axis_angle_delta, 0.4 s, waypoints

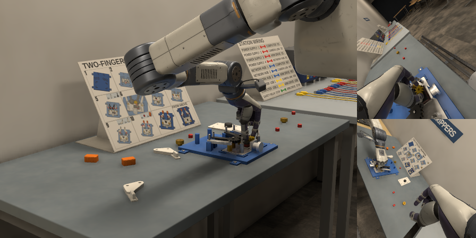R 341 -500 1131, 0 0 -100, 82 58 0, 8, tips 15 30 125, 15 64 126, 6 44 74, -10 40 66, -21 39 59. L 377 -93 852, 0 0 -100, -4 100 0, 11, tips 15 -29 125, 15 -65 126, 6 -43 69, -10 -41 61, -22 -40 56. Base. Camera -401 1024 1233, 67 -70 -24, -72 -69 -2

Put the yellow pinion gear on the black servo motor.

right gripper: 0.9; thumb: 0.0 0.0 0.0; index: 0.0 0.0 0.0; middle: 0.0 0.0 -0.1; ring: 0.0 0.0 0.0; little: 0.0 0.0 -0.1
left position: 0.0 0.0 -0.2; gripper: 1.3; thumb: 0.0 0.2 0.0; index: 0.0 -0.2 0.0; middle: 0.0 0.0 0.1; ring: 0.0 0.0 0.0; little: 0.1 0.0 0.0
base: 0.0 0.0 0.0
